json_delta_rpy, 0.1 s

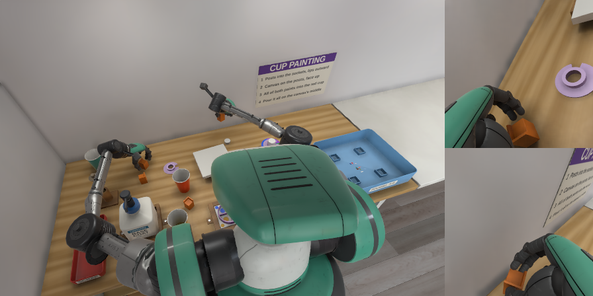R 761 -89 138, 40 19 -89, 44 -90 1, 23, tips 16 28 124, 24 66 125, 6 66 125, -10 43 56, -22 41 51. L 661 313 33, 1 0 -100, -77 63 0, 50, tips 15 -14 124, 24 -79 126, 6 -79 125, -10 -41 66, -21 -39 60. Base. Camera -118 152 848, 67 -18 -72, -29 -96 -3

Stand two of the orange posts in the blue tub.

{"right": {"grip": 0.09}, "left": {"grip": 0.32, "thumb": {"thumb_x": 0.0, "thumb_y": -5.0, "thumb_z": 0.0}, "index": {"index_x": 0.0, "index_y": 5.0, "index_z": 0.0}, "middle": {"middle_x": 0.0, "middle_y": 5.0, "middle_z": 0.0}}}
